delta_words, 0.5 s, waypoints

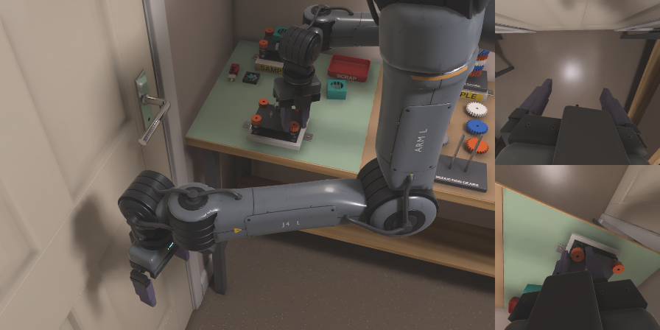R 108 785 884, 0 100 0, -96 0 -28, 31. L -147 781 475, 0 100 0, 47 0 88, 94. Base. Camera 852, 0 72 69, 100 0 0

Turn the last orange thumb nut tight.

R down 1 near 1 ccw 47 close 11 L right 0 B500500500
